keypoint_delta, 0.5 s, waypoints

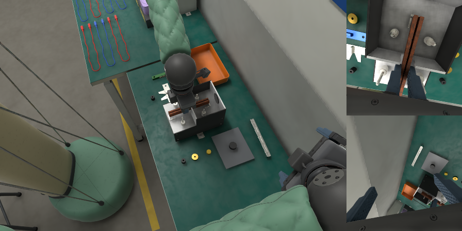R 224 507 160, 18 80 57, -58 56 -60, 110. L -31 727 411, 0 100 0, 33 0 -95, 13. Base. Camera 836, -8 88 46, 100 10 0

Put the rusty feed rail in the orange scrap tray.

R500500500 L506441514497500514503500487 B500500500
